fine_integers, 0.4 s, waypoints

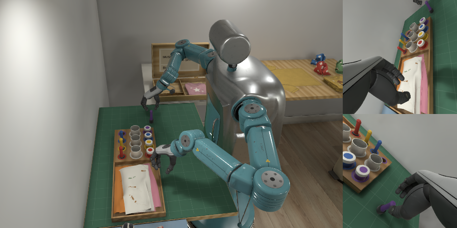R 412 -259 867, 0 0 -100, 100 0 0, 33, tips 16 23 124, 22 71 125, 4 71 125. L 412 247 927, 12 13 -98, -71 71 0, 30, tips 15 -24 124, 21 -69 125, 4 -69 125. Base. Camera 517 932 1696, -15 -80 -59, -99 15 4
41227,-25871,86668,-22223,-22179,65,3271,1561,2305,12447,2152,7099,12546,416,7054,12528,41198,24700,92728,-11382,27531,1051,2974,1464,-2443,12392,2088,-6917,12541,366,-6916,12508,0,0,0

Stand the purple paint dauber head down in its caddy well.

41173,-25981,82765,-22224,-22180,96,3256,1580,2260,12440,2147,7033,12556,418,7060,12524,41183,24697,92759,-11379,27530,1056,2933,1478,-2437,12395,2083,-6894,12543,369,-6923,12505,15,-20,0
